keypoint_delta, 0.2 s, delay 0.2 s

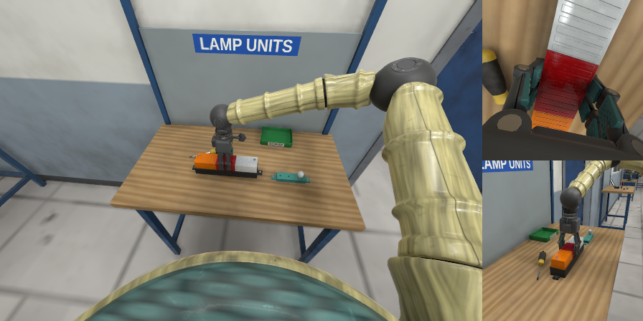R -66 591 545, 0 100 1, -10 1 -99, 58. Camera 656, 0 73 68, 100 0 0

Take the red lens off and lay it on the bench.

R500496500500500496501500505
